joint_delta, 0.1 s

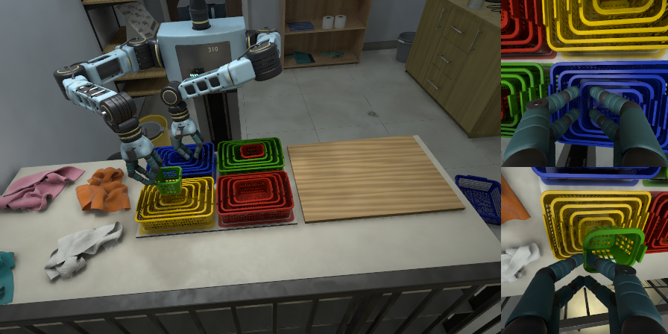R joints 94 42 -87 90 89 -82 -42, 564 -169 190, 20 12 -97, 0 99 13, 0, tips 19 -7 131, 19 8 131, -19 5 130, -19 -6 130. L joints 103 -2 -105 99 -91 81 9, 377 -73 114, 21 10 -97, -1 -99 -11, 14, tips 19 15 131, 19 -15 131, -19 -14 131, -19 15 131. Torso joints 670. Base. Camera 1191 114 806, -72 2 -70, 7 100 -5

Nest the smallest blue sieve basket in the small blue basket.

R501535501568498498534500t500511495i500477487m500483491r500517491 L520586513587493469510492t500497499i500504499m500504499r500496499 T501 B500500500
